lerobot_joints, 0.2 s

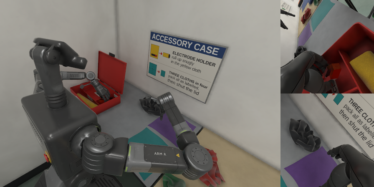R joints 80 50 -73 109 58 -66 40, 536 -166 971, 9 3 -100, 93 34 9, 96, tips 15 -12 123, 21 104 125, 4 107 125, -12 107 122, -27 101 104. L joints 63 79 -71 105 111 -56 -79, 416 338 870, 25 6 -97, -4 100 5, 26, tips 16 -29 124, 21 -70 125, 4 -70 125, -12 -62 121, -27 -67 110. Torso joints 273. Base. Camera -92 -482 1559, 64 54 -55, 67 -74 5
{"right_j1.pos": 80.2, "right_j2.pos": 50.2, "right_j3.pos": -72.5, "right_j4.pos": 109.0, "right_j5.pos": 58.0, "right_j6.pos": -66.0, "right_j7.pos": 40.3, "right_grip.pos": 100, "right_thumb_x.pos": 14.9, "right_thumb_y.pos": -12.4, "right_thumb_z.pos": 122.9, "right_index_x.pos": 21.1, "right_index_y.pos": 104.4, "right_index_z.pos": 124.7, "right_middle_x.pos": 4.1, "right_middle_y.pos": 106.6, "right_middle_z.pos": 125.4, "right_ring_x.pos": -12.4, "right_ring_y.pos": 107.1, "right_ring_z.pos": 121.6, "right_little_x.pos": -27.2, "right_little_y.pos": 101.4, "right_little_z.pos": 103.8, "left_j1.pos": 62.8, "left_j2.pos": 79.3, "left_j3.pos": -70.5, "left_j4.pos": 105.1, "left_j5.pos": 111.0, "left_j6.pos": -56.1, "left_j7.pos": -78.6, "left_grip.pos": 27, "left_thumb_x.pos": 15.8, "left_thumb_y.pos": -29.0, "left_thumb_z.pos": 123.6, "left_index_x.pos": 21.3, "left_index_y.pos": -70.3, "left_index_z.pos": 125.4, "left_middle_x.pos": 4.2, "left_middle_y.pos": -70.2, "left_middle_z.pos": 125.4, "left_ring_x.pos": -12.2, "left_ring_y.pos": -62.2, "left_ring_z.pos": 120.8, "left_little_x.pos": -27.3, "left_little_y.pos": -66.5, "left_little_z.pos": 109.6, "t1.pos": 272.9, "forward.pos": 0.0, "left.pos": 0.0, "turn_left.pos": 0.0}

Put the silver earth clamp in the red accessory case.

{"right_j1.pos": 80.0, "right_j2.pos": 50.2, "right_j3.pos": -72.6, "right_j4.pos": 108.9, "right_j5.pos": 57.8, "right_j6.pos": -65.8, "right_j7.pos": 40.3, "right_grip.pos": 100, "right_thumb_x.pos": 15.2, "right_thumb_y.pos": -12.5, "right_thumb_z.pos": 123.1, "right_index_x.pos": 21.2, "right_index_y.pos": 106.0, "right_index_z.pos": 124.0, "right_middle_x.pos": 4.0, "right_middle_y.pos": 106.6, "right_middle_z.pos": 125.5, "right_ring_x.pos": -12.3, "right_ring_y.pos": 107.4, "right_ring_z.pos": 121.7, "right_little_x.pos": -27.9, "right_little_y.pos": 104.6, "right_little_z.pos": 101.6, "left_j1.pos": 64.6, "left_j2.pos": 79.2, "left_j3.pos": -74.0, "left_j4.pos": 104.8, "left_j5.pos": 111.3, "left_j6.pos": -54.5, "left_j7.pos": -79.5, "left_grip.pos": 12, "left_thumb_x.pos": 17.3, "left_thumb_y.pos": -53.0, "left_thumb_z.pos": 115.5, "left_index_x.pos": 20.9, "left_index_y.pos": -54.1, "left_index_z.pos": 121.2, "left_middle_x.pos": 4.5, "left_middle_y.pos": -60.5, "left_middle_z.pos": 121.7, "left_ring_x.pos": -12.2, "left_ring_y.pos": -62.3, "left_ring_z.pos": 120.7, "left_little_x.pos": -27.3, "left_little_y.pos": -66.4, "left_little_z.pos": 109.6, "t1.pos": 274.5, "forward.pos": -0.1, "left.pos": 0.0, "turn_left.pos": 0.0}
